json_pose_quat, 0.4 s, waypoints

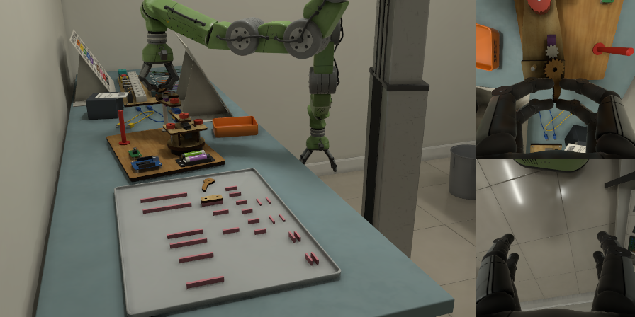R 71 -459 518, 0 0 -100, 99 13 0, 126, tips 18 -74 147, 18 74 147, -18 74 147, -18 -74 147. L 609 -4 969, 5 3 -100, 90 43 6, 6, tips 19 12 129, 18 -10 129, -18 -10 130, -18 8 131. Base. Camera 246 1480 1314, 8 -93 -36, -100 -7 -3
{"right": {"position": [0.071, -0.459, 0.518], "rotation": [0.001, -0.659, -0.752, -0.001], "gripper": 0.126, "thumb": [0.018, -0.074, 0.147], "index": [0.018, 0.074, 0.147], "middle": [-0.018, 0.074, 0.147], "ring": [-0.018, -0.074, 0.147]}, "left": {"position": [0.609, -0.004, 0.969], "rotation": [0.013, 0.535, 0.844, 0.026], "gripper": 0.006, "thumb": [0.019, 0.012, 0.129], "index": [0.018, -0.010, 0.129], "middle": [-0.018, -0.010, 0.130], "ring": [-0.018, 0.008, 0.131]}, "base": [0.000, 0.000, 0.000]}

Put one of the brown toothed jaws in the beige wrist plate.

{"left": {"position": [0.609, -0.004, 0.973], "rotation": [0.055, 0.533, 0.842, 0.065], "gripper": 0.000, "thumb": [0.019, 0.010, 0.129], "index": [0.018, -0.007, 0.128], "middle": [-0.018, -0.007, 0.129], "ring": [-0.018, 0.004, 0.128]}}
